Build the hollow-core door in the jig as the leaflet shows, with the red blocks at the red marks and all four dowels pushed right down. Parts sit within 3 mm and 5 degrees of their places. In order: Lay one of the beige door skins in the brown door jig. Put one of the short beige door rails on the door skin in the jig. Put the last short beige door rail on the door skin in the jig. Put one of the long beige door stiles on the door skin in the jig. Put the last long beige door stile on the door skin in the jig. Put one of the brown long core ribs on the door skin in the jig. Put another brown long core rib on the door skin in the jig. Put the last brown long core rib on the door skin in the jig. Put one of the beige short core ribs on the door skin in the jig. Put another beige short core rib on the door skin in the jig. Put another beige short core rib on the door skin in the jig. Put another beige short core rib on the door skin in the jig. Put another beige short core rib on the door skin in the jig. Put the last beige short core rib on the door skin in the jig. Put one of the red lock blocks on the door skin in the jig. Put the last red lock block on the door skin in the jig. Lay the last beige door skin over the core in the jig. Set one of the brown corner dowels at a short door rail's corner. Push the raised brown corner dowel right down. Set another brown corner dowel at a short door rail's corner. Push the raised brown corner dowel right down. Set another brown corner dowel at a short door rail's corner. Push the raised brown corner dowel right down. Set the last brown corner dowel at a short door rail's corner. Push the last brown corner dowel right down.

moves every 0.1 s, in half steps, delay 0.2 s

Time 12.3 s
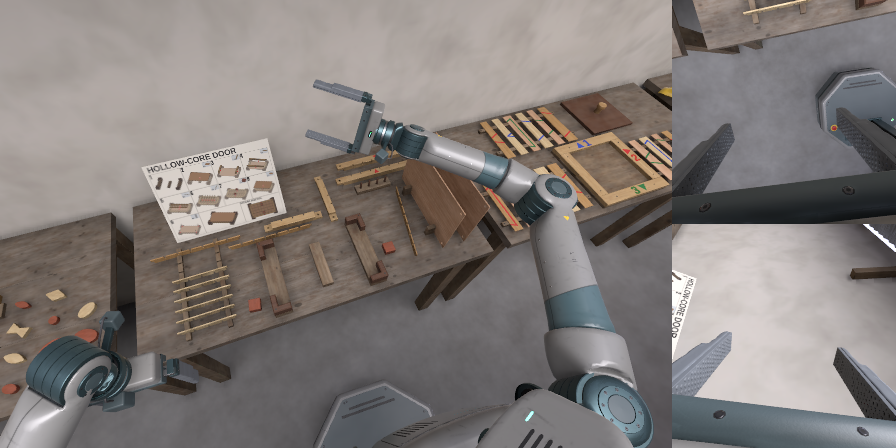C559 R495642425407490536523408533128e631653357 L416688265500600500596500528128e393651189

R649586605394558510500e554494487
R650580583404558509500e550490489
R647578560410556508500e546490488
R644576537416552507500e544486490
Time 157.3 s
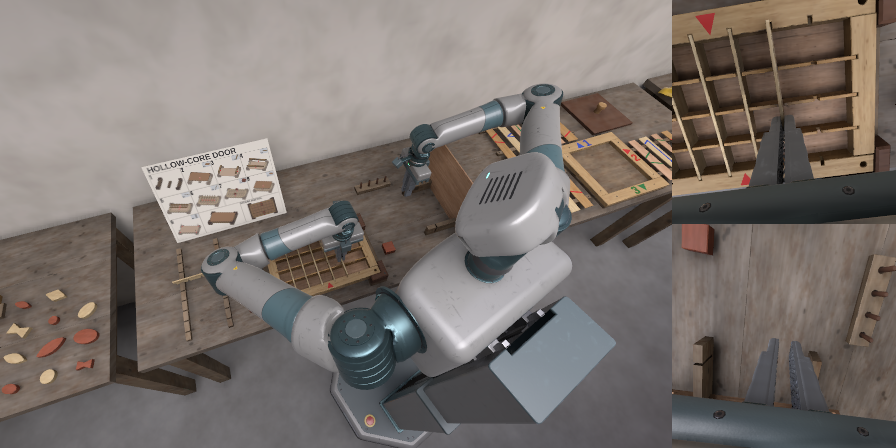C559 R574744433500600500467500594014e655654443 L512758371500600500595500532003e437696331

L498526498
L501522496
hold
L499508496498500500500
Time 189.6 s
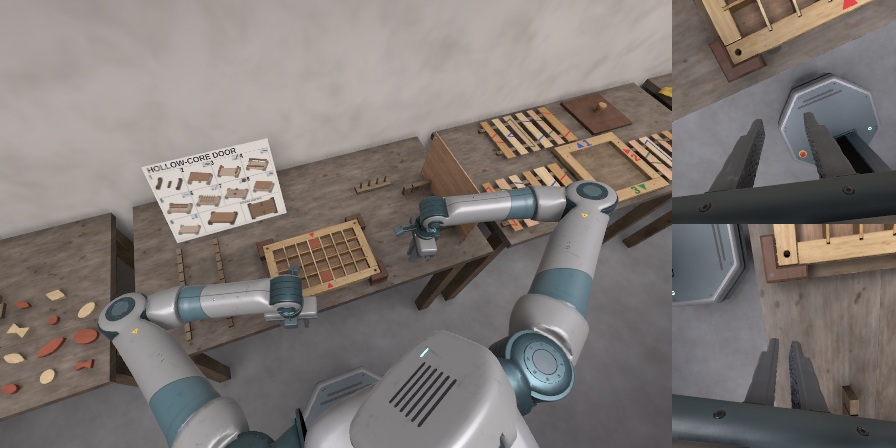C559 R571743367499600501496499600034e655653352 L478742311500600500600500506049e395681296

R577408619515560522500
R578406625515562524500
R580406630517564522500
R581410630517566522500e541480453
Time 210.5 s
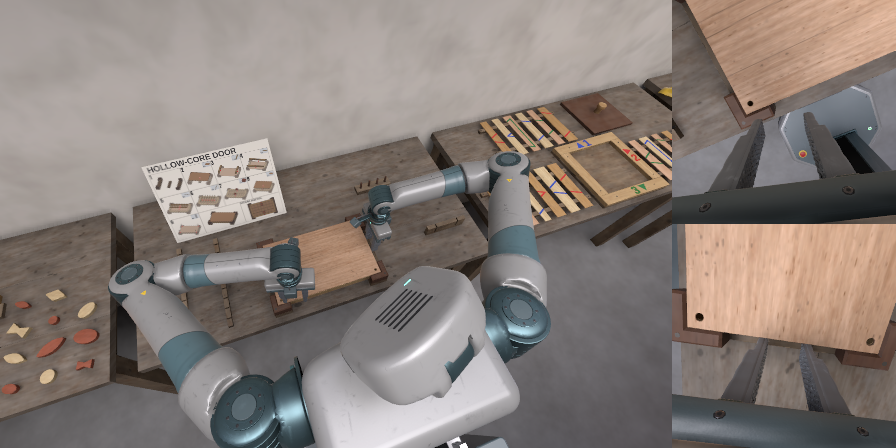C559 R540759387500600500467500595040e621665388 L477742330500600500600500506049e394681315

hold
R508492501
R516484504
R518468513
R514454516
R508448519
R502452516
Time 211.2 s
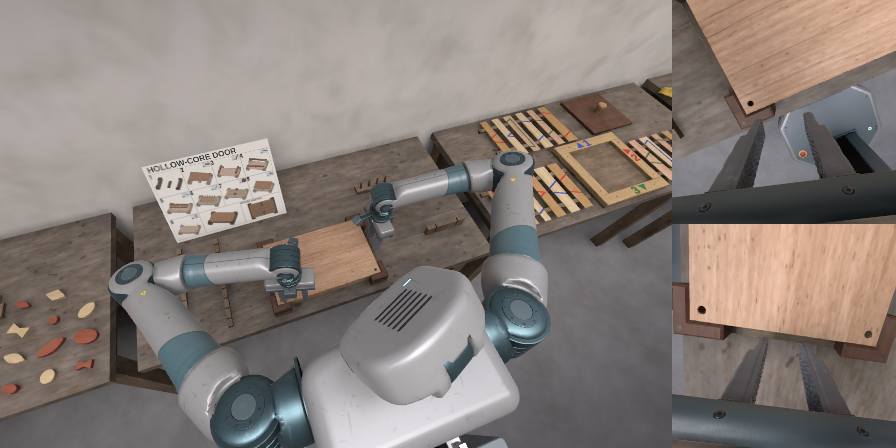C559 R542757388500600500467500594040e623664388 L476742330500600500600500506049e394681315

R501466510
hold
hold
hold
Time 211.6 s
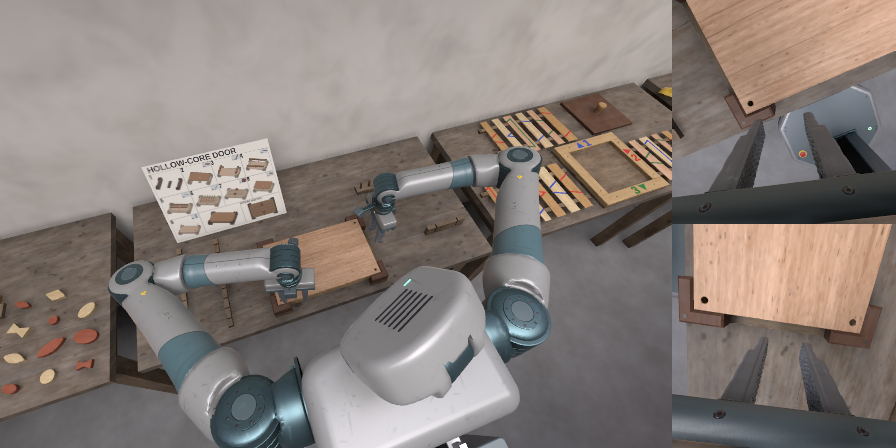C559 R543750391500600500467500594040e625660387 L476742330500600500600500506049e394681315

R500498498
hold
R499498504500500500488
R495492534
R488484571
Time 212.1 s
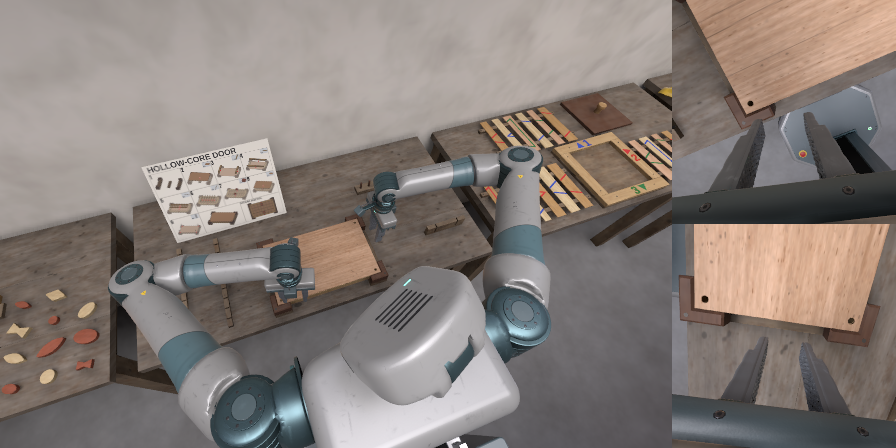C559 R543749391500600500467500594028e625659387 L476742330500600500600500506049e394681315

R483476613
R479470640e455480516
R477470656
R476472662
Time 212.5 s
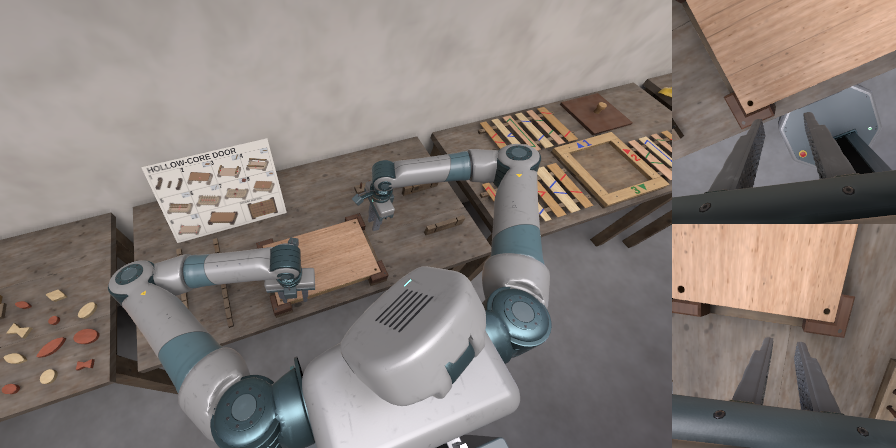C559 R541747405500600499467501594028e621658389 L477742330500600500600500506049e394681315

R476478664
R478486665
R478492663e390508520
R480498653e379516518
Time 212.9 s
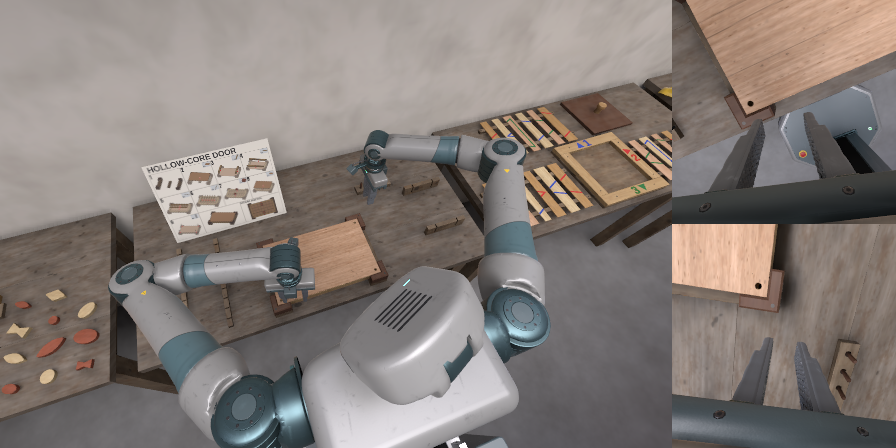C559 R537743431500600499467501594028e610657392 L476742330500600500600500506049e394681315

R482506623e392518510
R487518585
R494520548
hold
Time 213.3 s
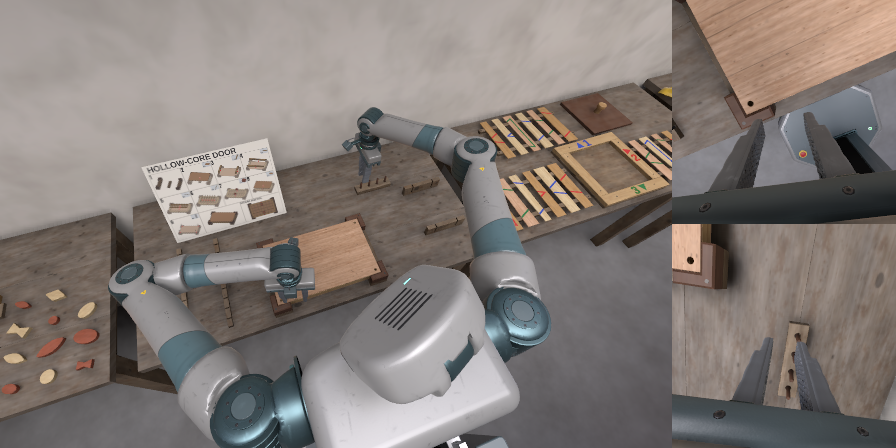C559 R534744453500600498467501594028e594659394 L476743330500600500600500506049e394681315

hold
hold
hold
R502526500
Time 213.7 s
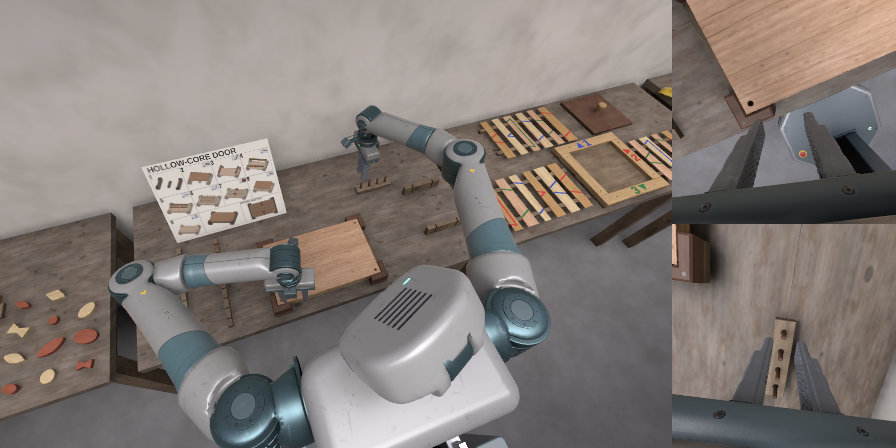C559 R534746456500600500467500594028e591661394 L477742330500600500600500506049e394681315

R504554501
R504574501
R504574499
R502558498
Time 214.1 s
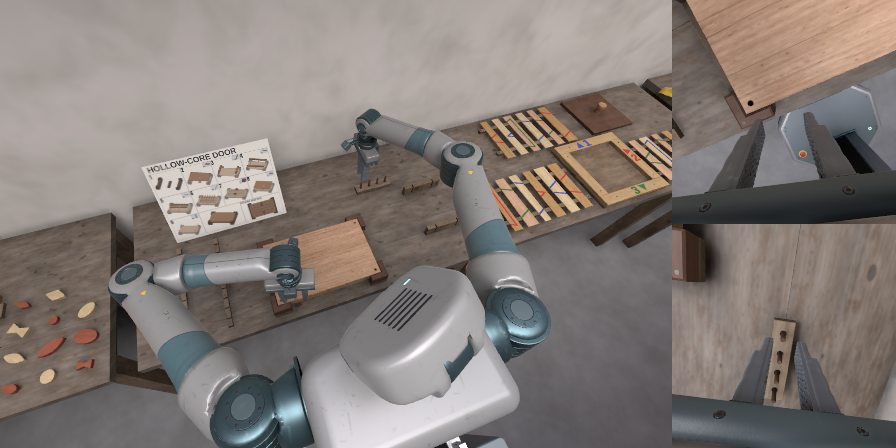C559 R534753456500600500467500594028e590665394 L476742330500600500600500506049e394681315

R502540498
R501520496
hold
hold
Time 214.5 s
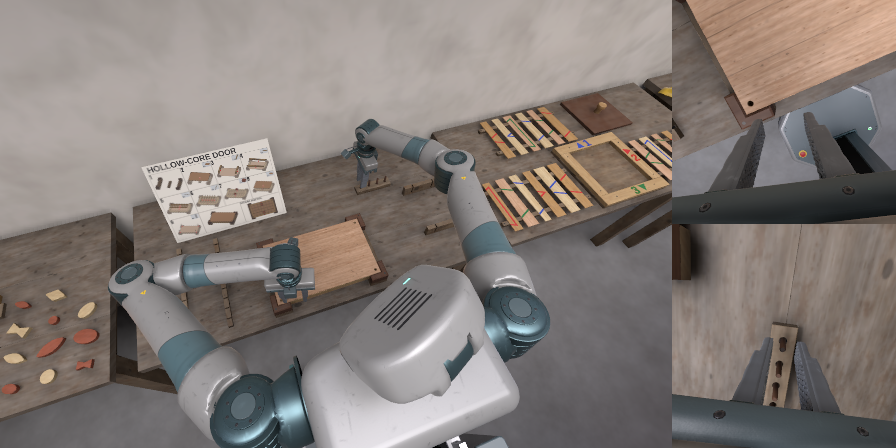C559 R535760456500600500467500594028e588669393 L476742330500600500600500506049e394681315

R500498498500500500472
hold
hold
hold
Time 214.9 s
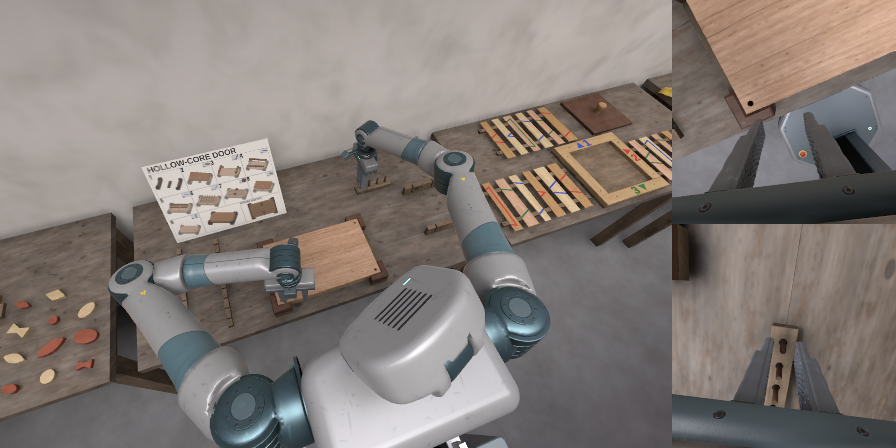C559 R534761456500600500467500594011e588670393 L476742330500600500600500506049e394681315

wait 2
R500466498
R501434496e505460507
R500402488
R498392471
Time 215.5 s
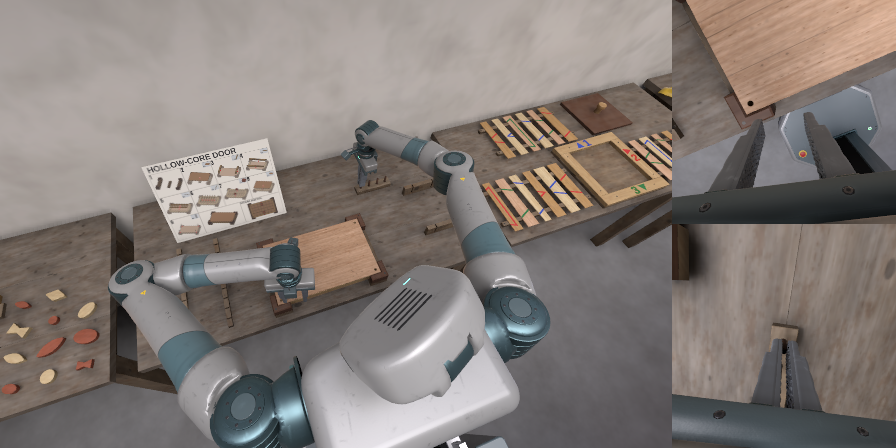C559 R534761456500600499467500594007e588670393 L476743330500600500600500506049e394681315

R491410432
R484436395500500500500
R478464362e563470496
R474482347e553476495
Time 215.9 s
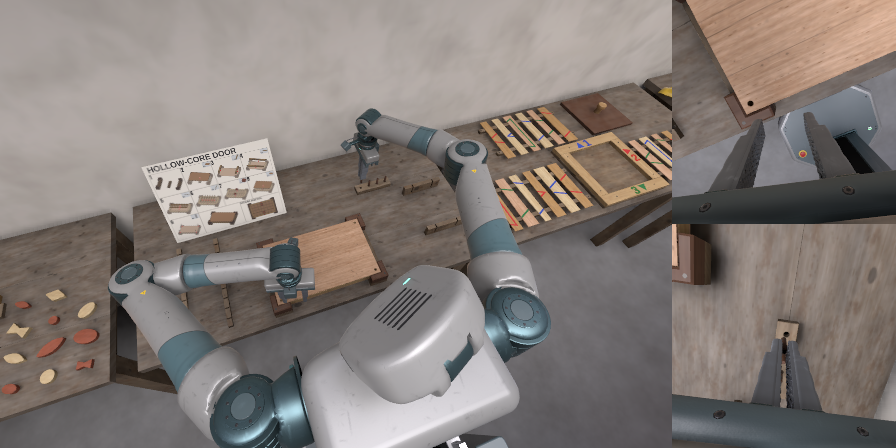C559 R533744451500600500467500595007e597658394 L476742330500600500600500506049e394681315

R473494341
R473504341
R475510353
R480514374
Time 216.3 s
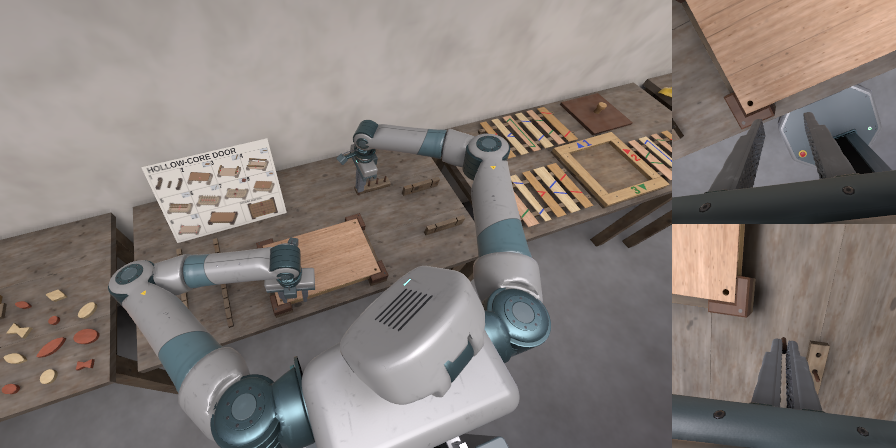C559 R529741428500600501467499594007e606655393 L476742330500600500600500506049e394681315

R486524411
R491530446
R496526473
hold
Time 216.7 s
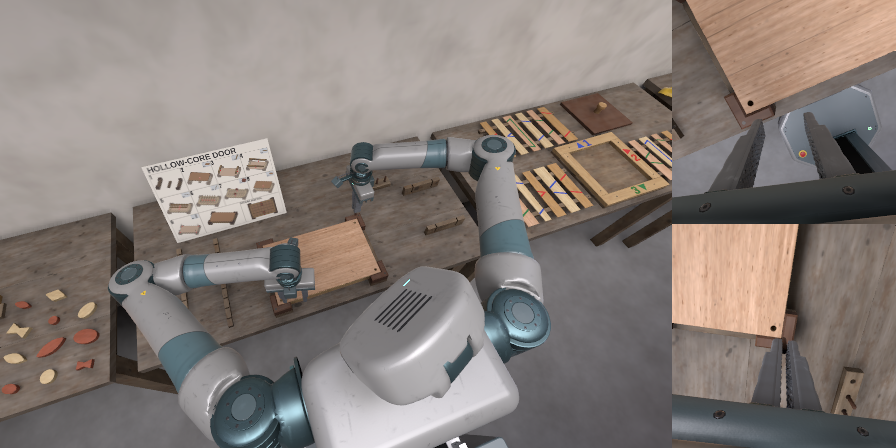C559 R526744410500600501467499595007e607657393 L476742330500600500600500506049e394681315

hold
hold
hold
R502498498
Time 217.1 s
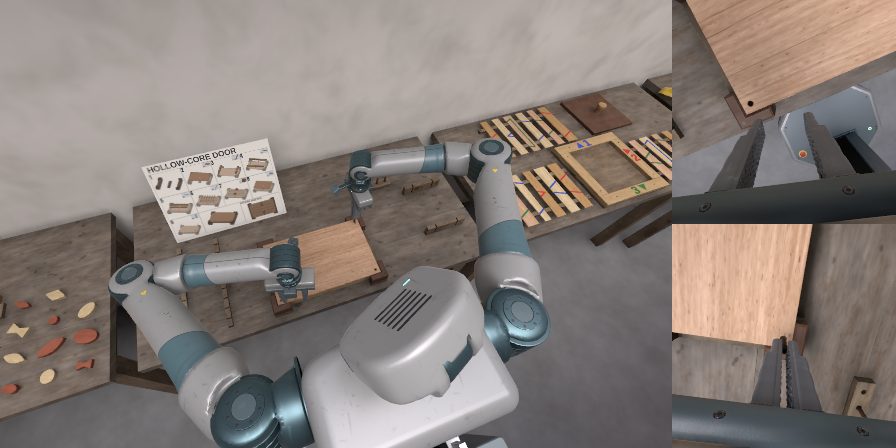C559 R525747408500600500467500594007e607658392 L476742330500600500600500506049e394681315

R504502501
R504506501
R504512499
R502516498
R503518496e492506501
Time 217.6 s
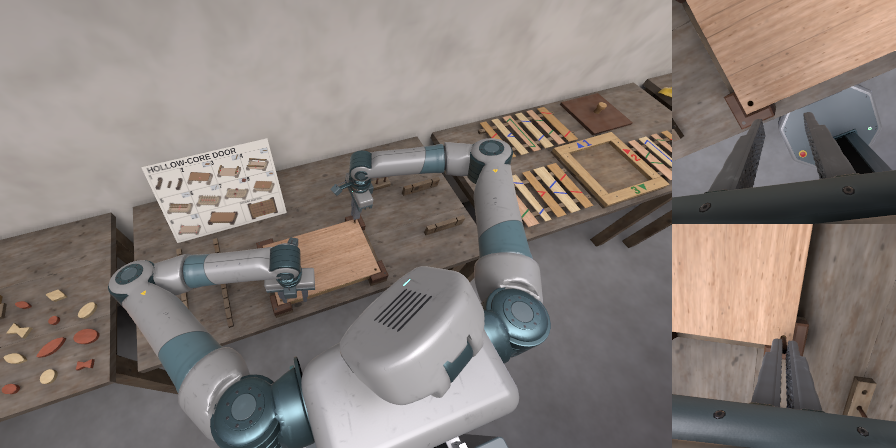C559 R526748408500600500467500594007e607659392 L476742330500600500600500506049e394681315

R500514498
hold
hold
hold
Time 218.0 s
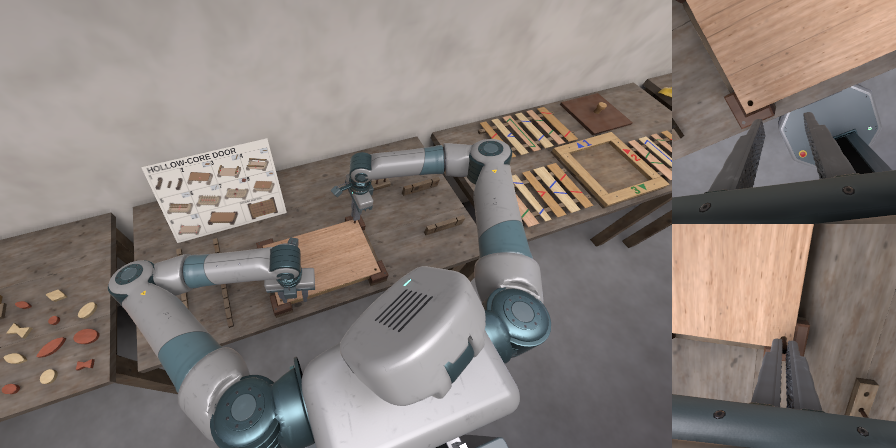C559 R526749408500600500467500595007e607659392 L477742330500600500600500506049e394681315

R500504498
R500500498500500500512
R500498498
hold
hold
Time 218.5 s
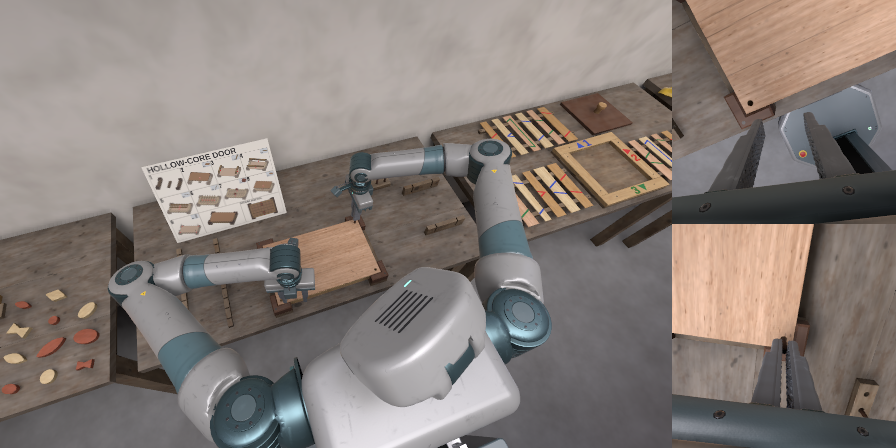C559 R526749408500600500467500594011e606659393 L476743330500600500600500506049e394681315

R503492496
R503478496
R500464498
R500464498
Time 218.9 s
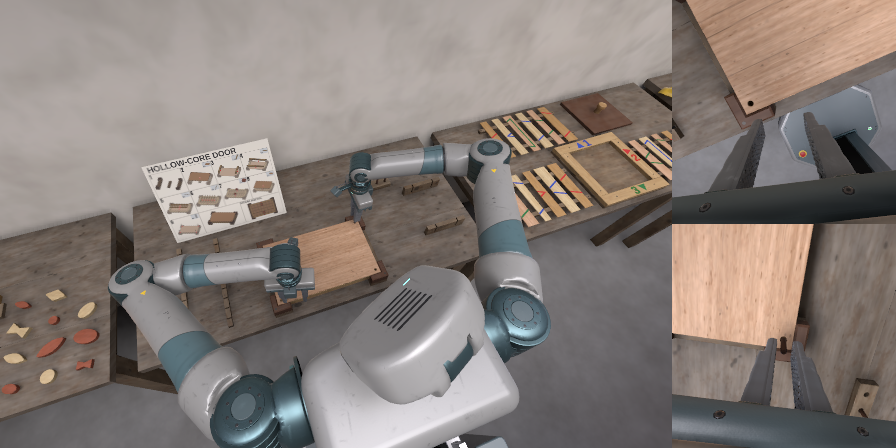C559 R526749408500600500467500594019e607658392 L476742330500600500600500506049e394681315

hold
hold
hold
R500498498500500500482
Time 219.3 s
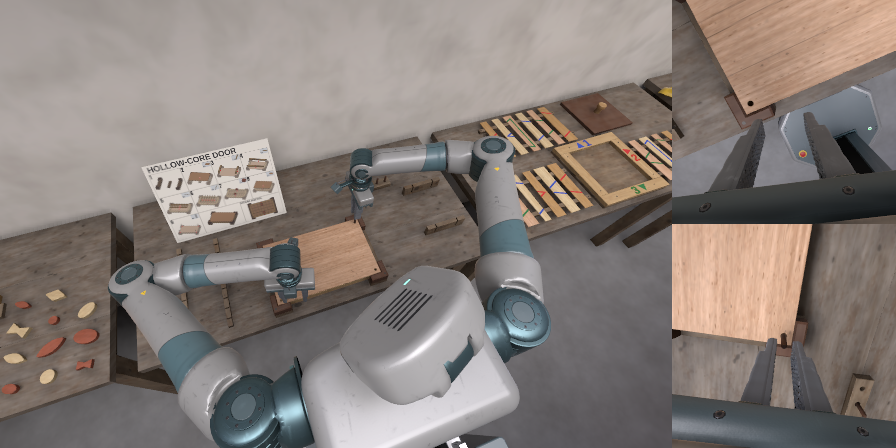C559 R526744408500600500467500594019e607656392 L476742330500600500600500506049e394681315

hold
hold
hold
R500500498
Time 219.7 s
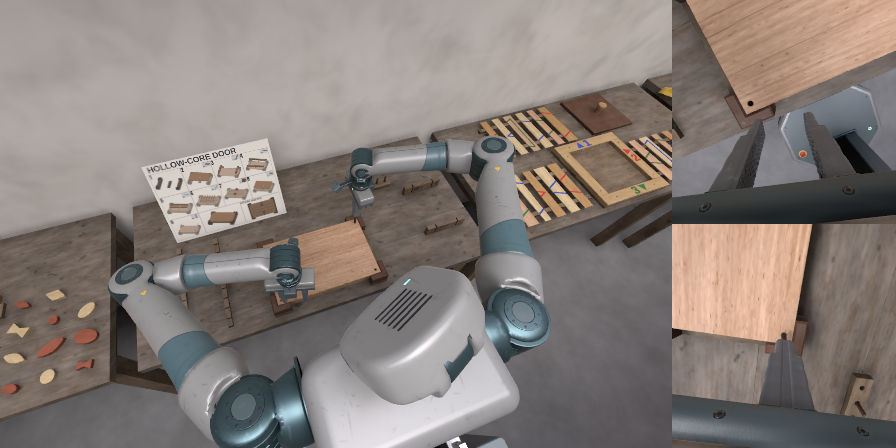C559 R526744408500600500467500595000e607656392 L476742330500600500600500506049e394681315

R500510498
R502520498
R502526498
R502528498
R502530498
R503538496
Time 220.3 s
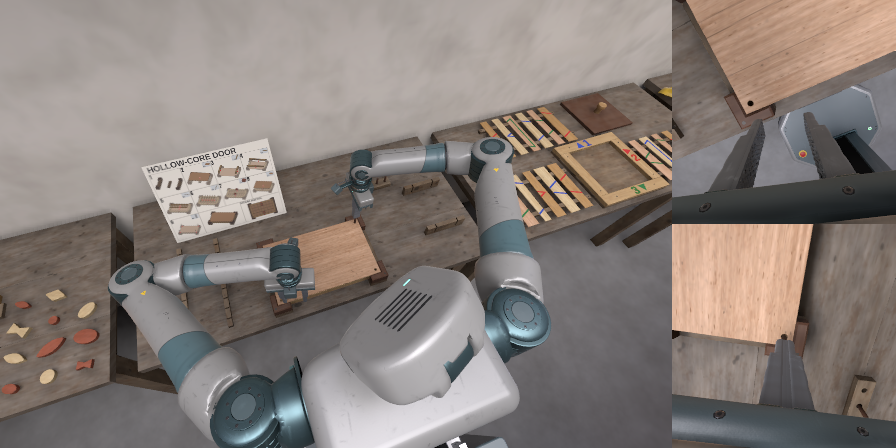C559 R526746408500600500467500594000e607658392 L476742330500600500600500506049e394681315

R504538497
R504532497
hold
hold
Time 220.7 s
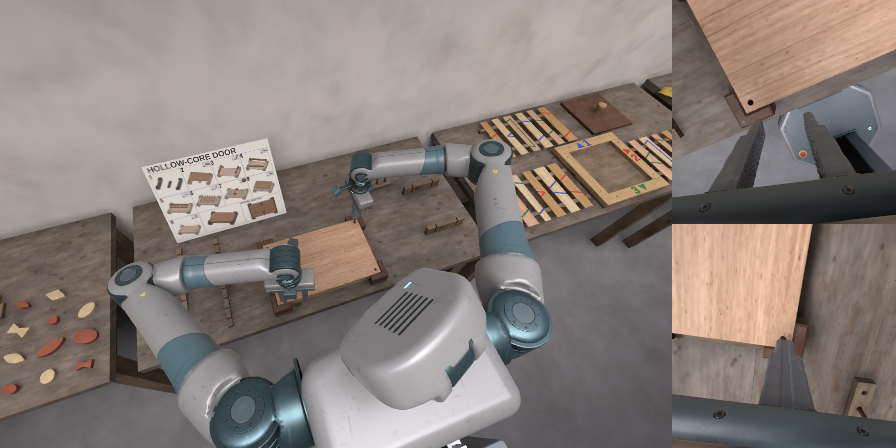C559 R526748408499600501467499594000e607659392 L476742330500600500600500506049e394681315

hold
R507524495
R507530495
R507538495
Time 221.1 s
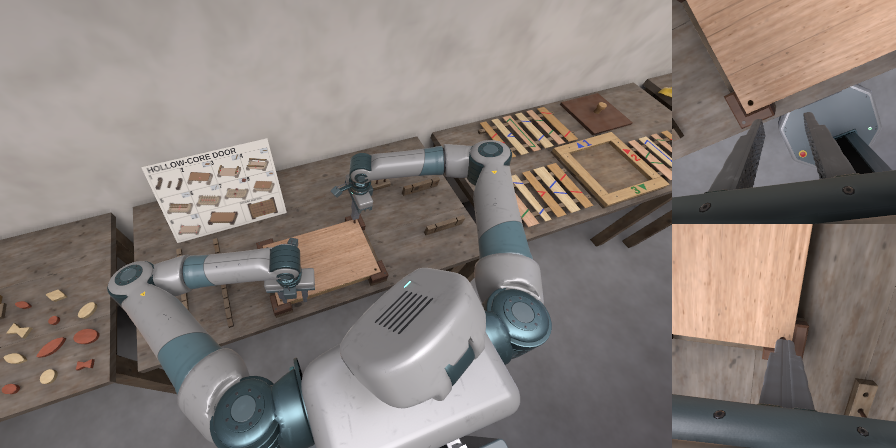C559 R526750408499600501467499594000e607660392 L476742330500600500600500506049e394681315

R507542495
R505542495
R505538495
R505532495
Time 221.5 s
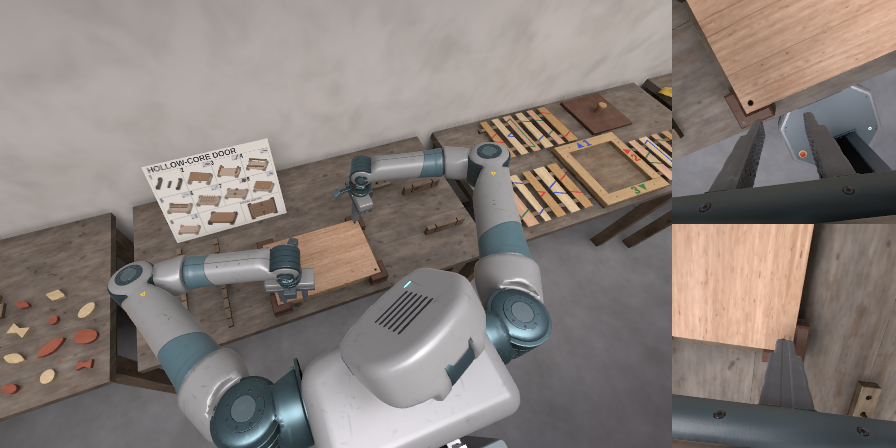C559 R526753408499600501467499594000e607662392 L476742330500600500600500506049e394681315

hold
hold
R506490499e496492501
R509460505498500498528e502470502
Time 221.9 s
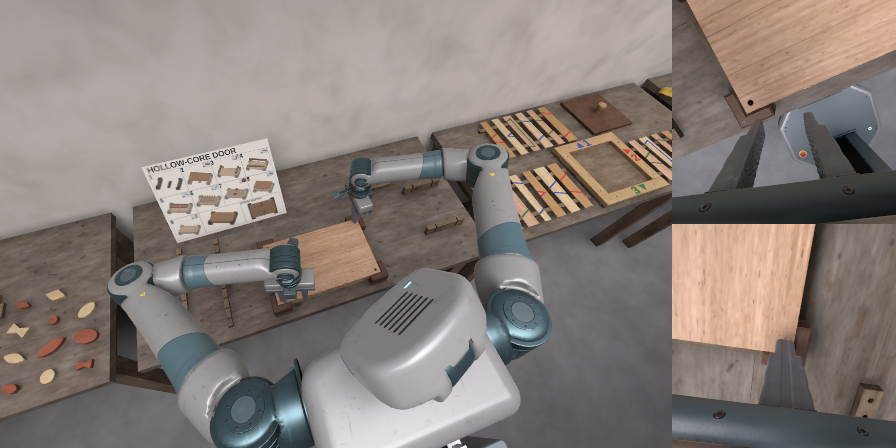C559 R526754408499600501467499594000e606662392 L476742330500600500600500506049e394681315

R519436541
R528422578
R537432616
R544450637
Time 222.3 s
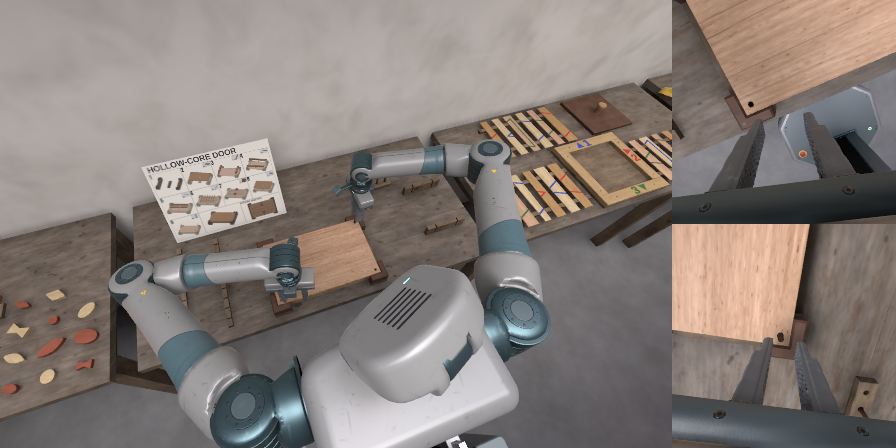C559 R528747413500600500467500594028e608657392 L476743330500600500600500506049e394681315

R548466652
R549476658e469498504
R550484656e453504506
R549492648502500500500e434510509
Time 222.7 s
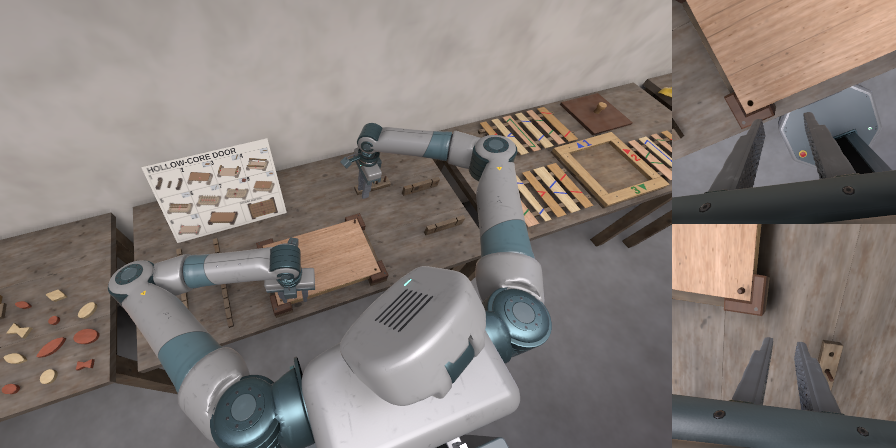C559 R534741433500600499467501594028e608656392 L476742330500600500600500506049e394681315

R539504616
R528516580
R514518544
hold
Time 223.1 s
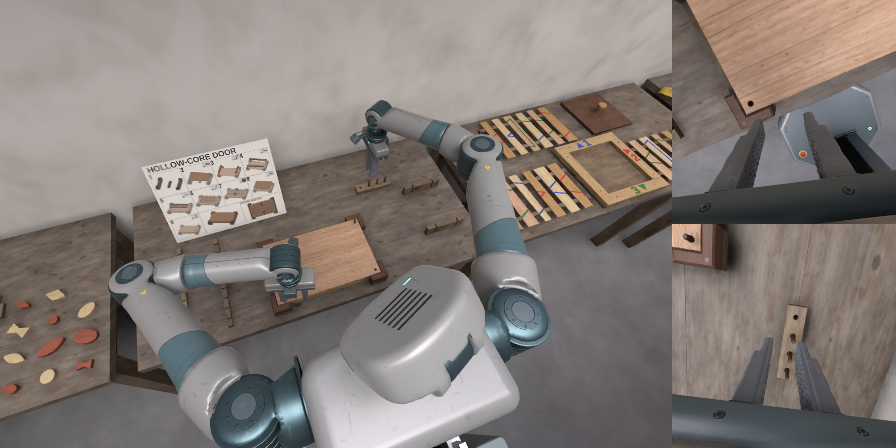C559 R542740455500600499467501594028e600656394 L476742330500600500600500506049e394681315

hold
hold
hold
R501524496
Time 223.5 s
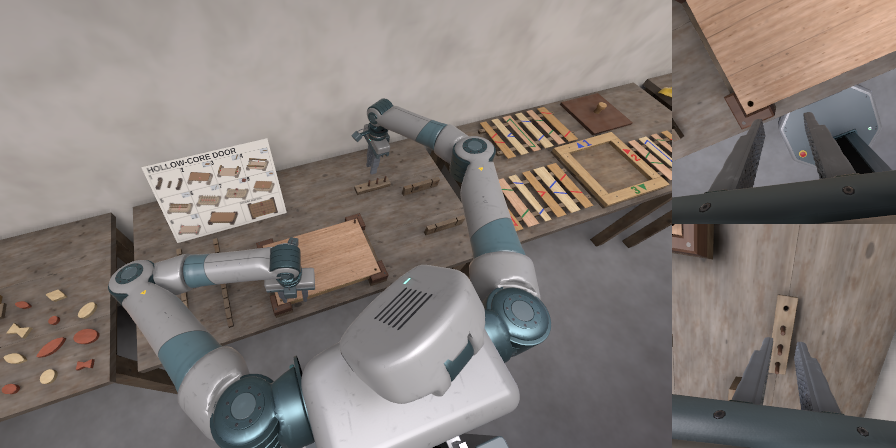C559 R543742459500600500467500594028e596658394 L476742330500600500600500506049e394681315

R501550496
R501572496
R500578498
R502574498
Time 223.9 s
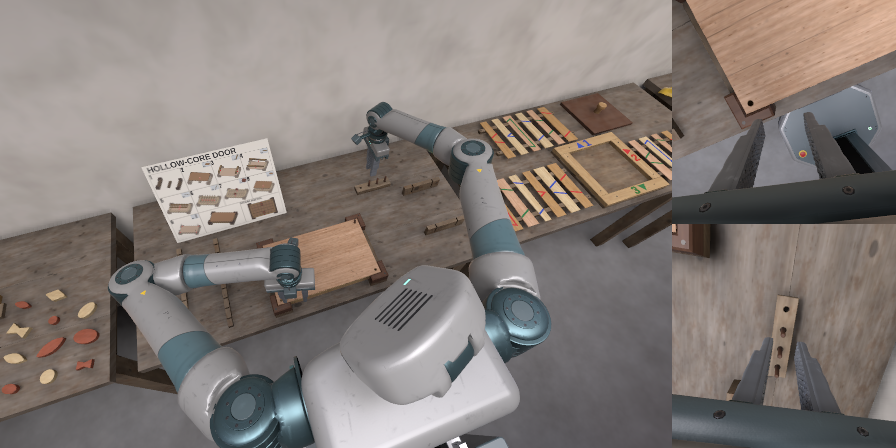C559 R543748459500600500467500594028e595662394 L476742330500600500600500506049e394681315

R501562496
R501546496
R501528496
R501516496
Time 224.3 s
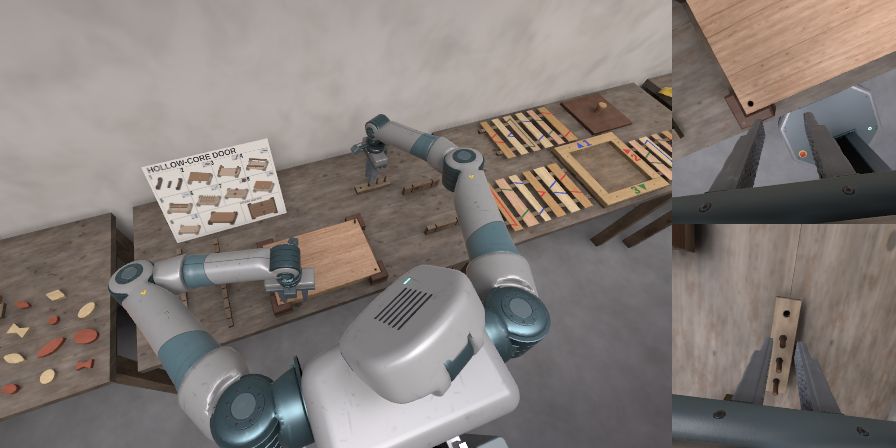C559 R543759459500600500467500594028e593669393 L476742330500600500600500506049e394681315

hold
R500500498
R500498498500500500472
hold
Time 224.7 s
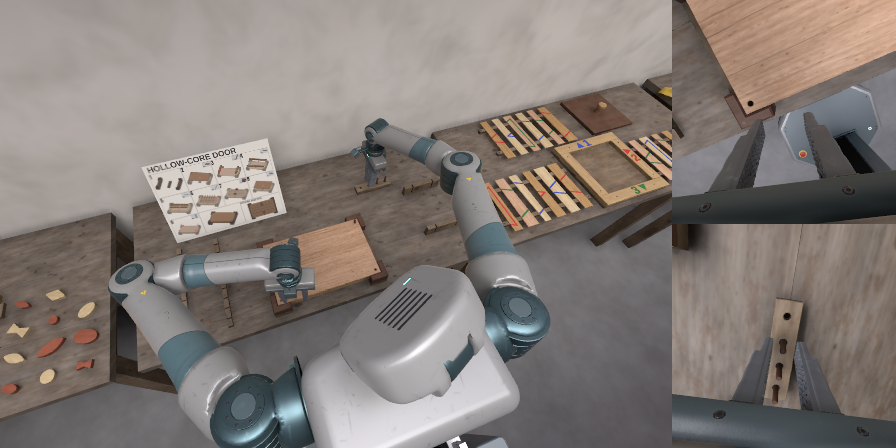C559 R543761459500600500467500594028e592670393 L476742330500600500600500506049e394681315

hold
hold
hold
hold
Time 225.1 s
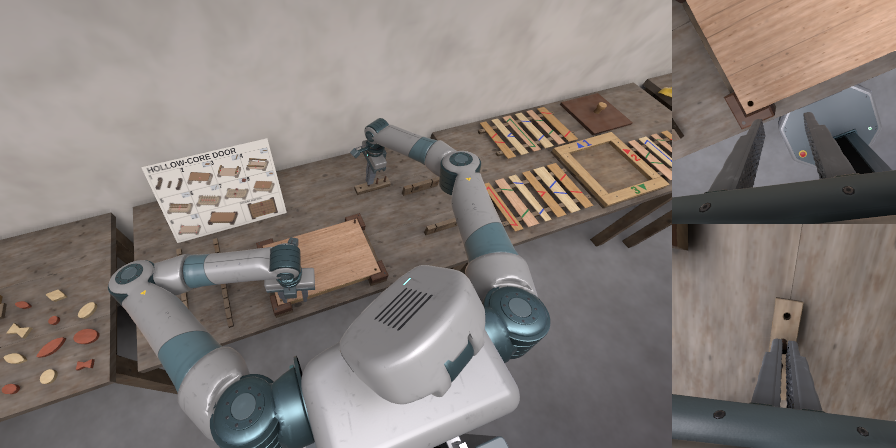C559 R543761459500600500467500594007e592670393 L476742330500600500600500506049e394681315

R500462498e500476502
R501426496e514456504
R501390492e521434507
R503378480
R501396446
R502424409
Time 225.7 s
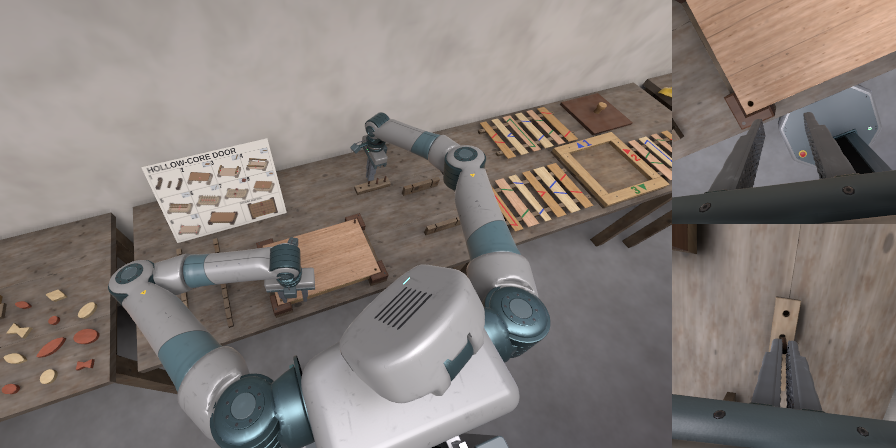C559 R543751459500600500467500594007e596661394 L476742330500600500600500506049e394681315

R501454371e593464486
R502470347e593472482
R500480331e583480481
R502486323e573482482
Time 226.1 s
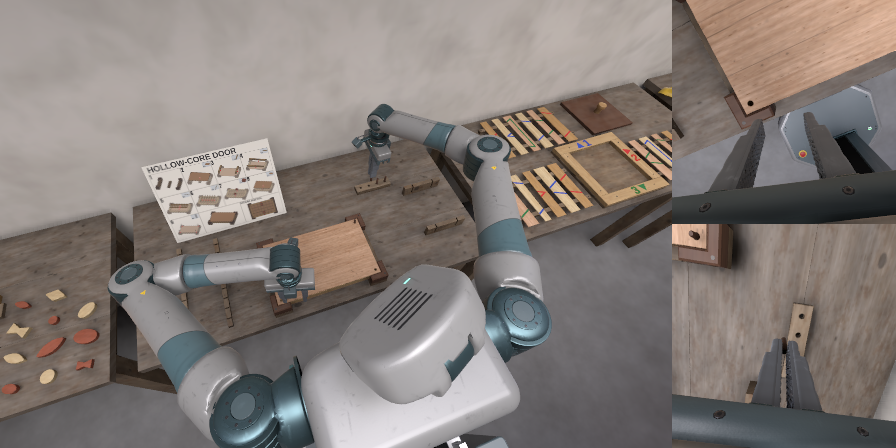C559 R543739448500600501467499594007e606655393 L476743330500600500600500506049e394681315

R500492320
R500496318
R500498320
R500502320
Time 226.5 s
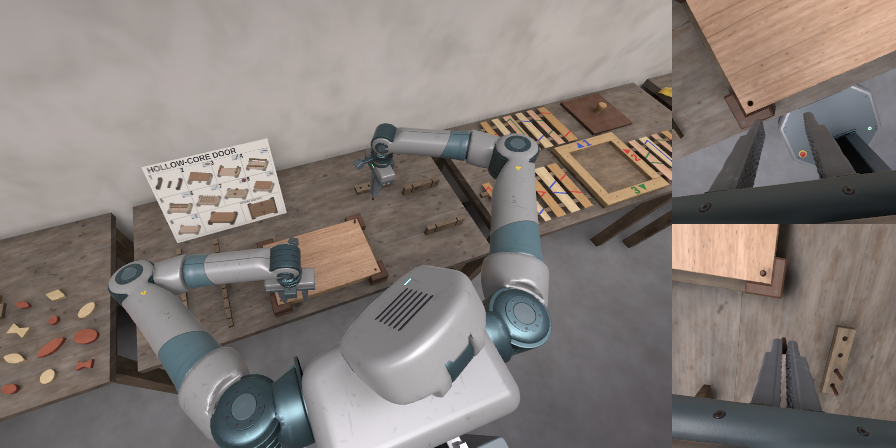C559 R542737419500600501467499594007e622651389 L477742330500600500600500506049e394681315

R500506320e515506496
R502510321e502508500
R501512325e489514505
R500514333e477522509
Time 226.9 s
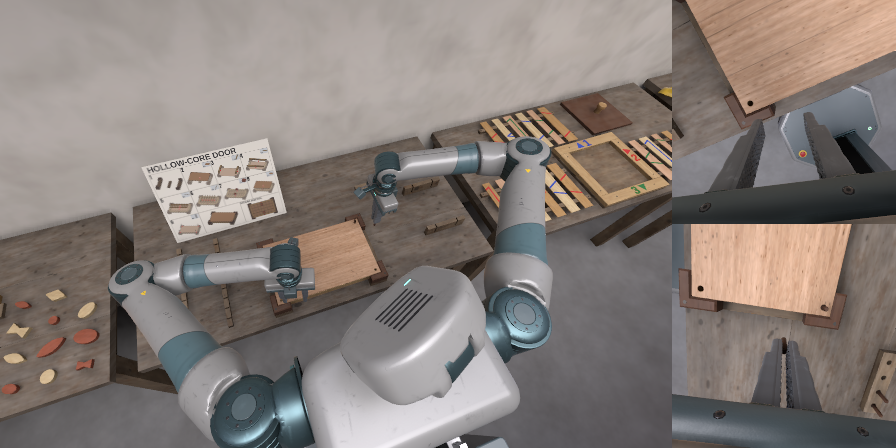C559 R542737391500600501467499594007e625652387 L477742330500600500600500506049e394681315

R500522361e470530510
R500532397e468532510
R500540437
R500544468
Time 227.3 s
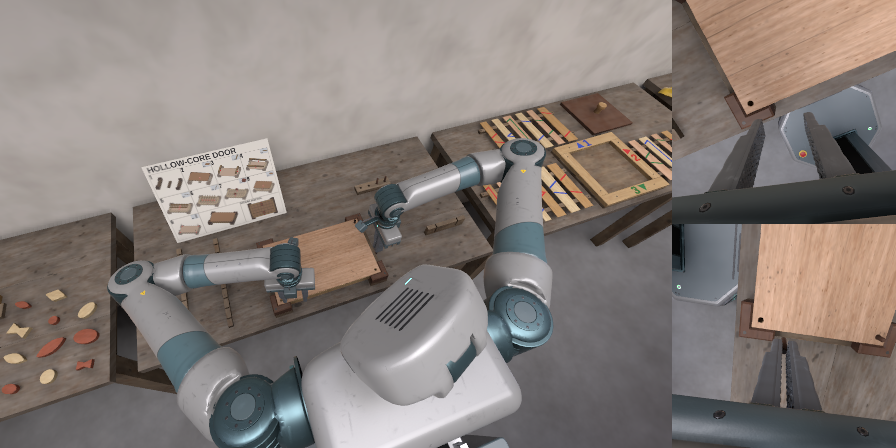C559 R542739369500600501467499594007e623654388 L476742330500600500600500506049e394680315

R500534486
R499522492
hold
hold
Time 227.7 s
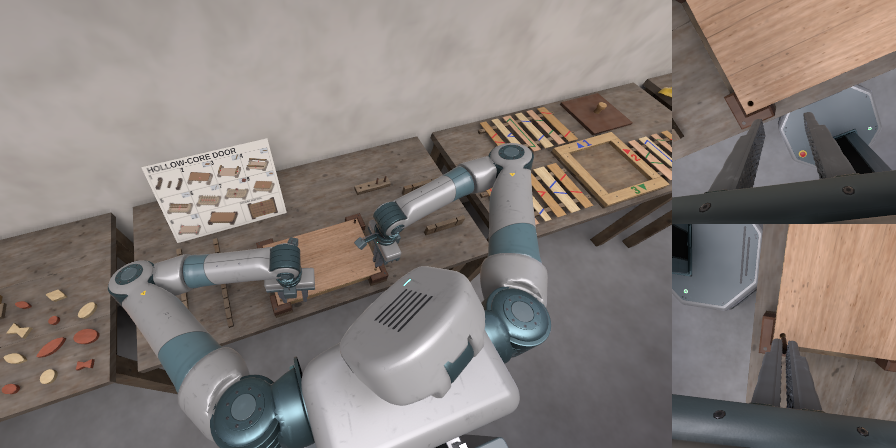C559 R542746361500600500467500594007e619660389 L476742330500600500600500506049e394681315

hold
R502500500
R504502501
R504506501
R502512498
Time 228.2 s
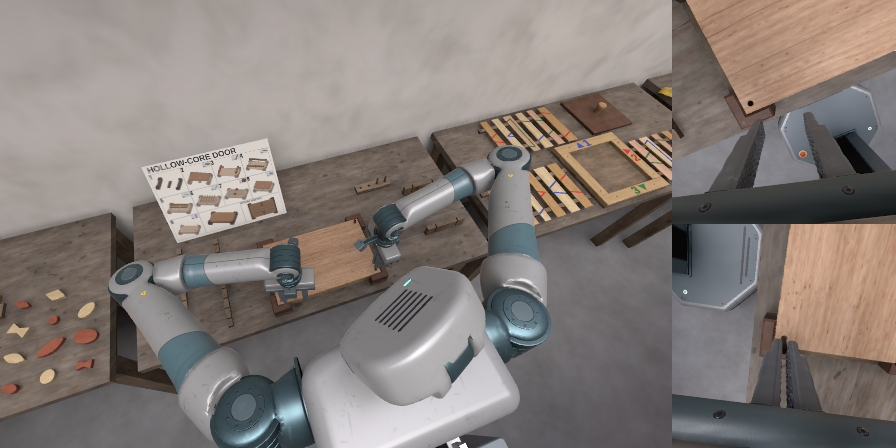C559 R542747361500600500467500594007e619661389 L476742330500600500600500506049e394681315

R500516498
R500518498
hold
R500508498
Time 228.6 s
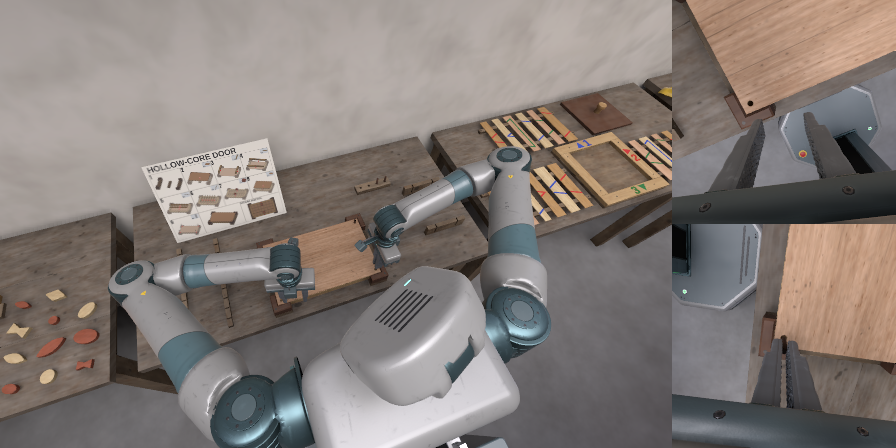C559 R542749361500600500467500594007e620662389 L477742330500600500600500506049e394681315

hold
hold
R500504498
R500500498500500500512
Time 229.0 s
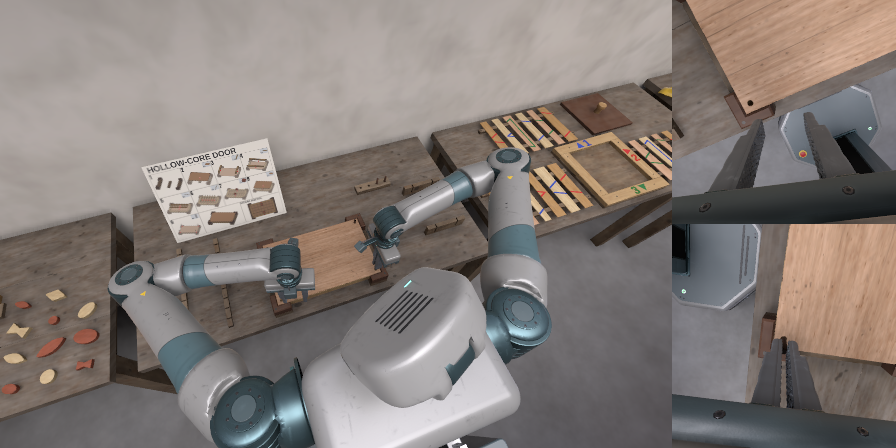C559 R542749361500600500467500594007e620662389 L476742330500600500600500506049e394681315

hold
R500498498
hold
R501492496
R503478496
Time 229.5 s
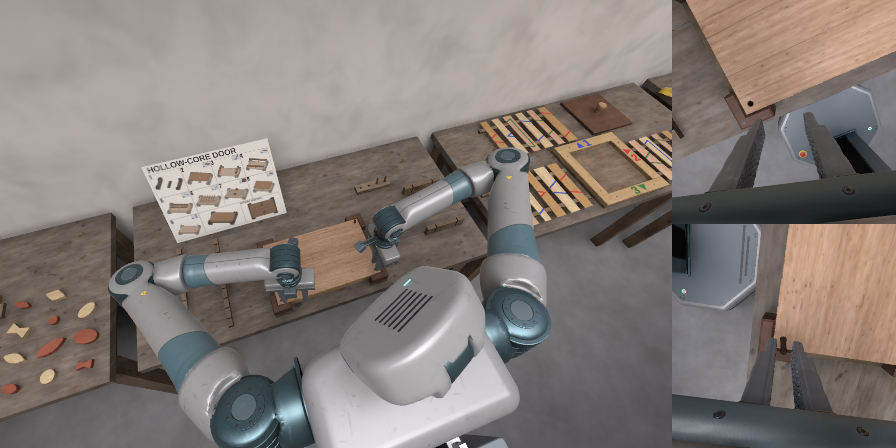C559 R542750361500600500467500594019e619662389 L476743330500600500600500506049e394681315

R502466498
R500466498
hold
hold
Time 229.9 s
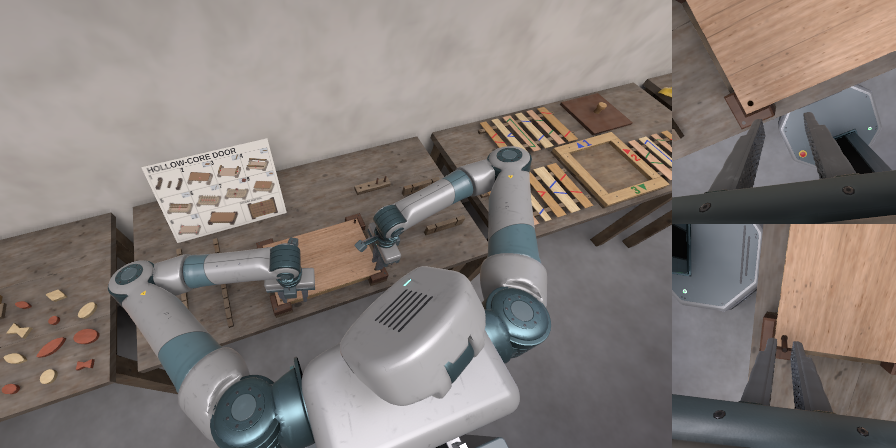C559 R542746361500600500467500594019e620660389 L476742330500600500600500506049e394681315

hold
hold
R500498498500500500482
hold
